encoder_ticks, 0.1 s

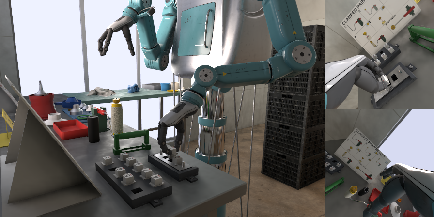R joints 21 -1 -28 130 -9 -115 22, 397 -102 342, 0 0 -100, 100 0 0, 96, tips 15 -12 123, 21 106 124, 4 106 125. L joints -4 25 -27 100 -2 -54 39, 380 223 60, 0 0 -100, -100 -4 0, 15, tips 15 -32 125, 21 -62 125, 4 -63 125. Torso joints 539. Base. Camera 756 755 303, -53 -82 -19, -84 55 0
2291,2035,1734,3524,1941,737,2302,96,15,-12,123,21,106,124,4,106,125,2007,2334,1741,3186,2020,1439,2495,15,15,-32,125,21,-62,125,4,-63,125,539,0,0,2048

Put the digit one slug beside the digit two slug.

2292,2035,1734,3524,1941,737,2302,96,15,-12,123,21,106,124,4,106,125,2005,2323,1748,3174,2009,1442,2508,1,16,-45,121,21,-53,123,4,-59,124,539,0,0,2048
